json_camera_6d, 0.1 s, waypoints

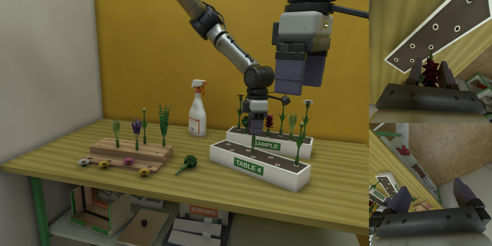R 187 -66 464, -1 96 28, -63 22 -74, 94. L 240 18 977, 0 96 29, -5 29 -96, 37. Base. Camera 454, 1 -96 -28
{"right": {"position": [0.187, -0.066, 0.464], "rotation": [0.775, 0.184, -0.604, -0.631, 0.216, -0.745], "gripper": 0.094}, "left": {"position": [0.240, 0.018, 0.977], "rotation": [0.999, 0.013, -0.045, -0.047, 0.286, -0.957], "gripper": 0.037}, "base": [0.000, 0.000, 0.000]}

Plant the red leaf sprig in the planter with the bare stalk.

{"right": {"position": [0.187, -0.066, 0.464], "rotation": [0.775, 0.184, -0.604, -0.631, 0.216, -0.745], "gripper": 0.094}, "left": {"position": [0.243, 0.025, 0.980], "rotation": [0.999, -0.002, -0.050, -0.047, 0.303, -0.952], "gripper": 0.033}, "base": [0.000, 0.000, 0.000]}
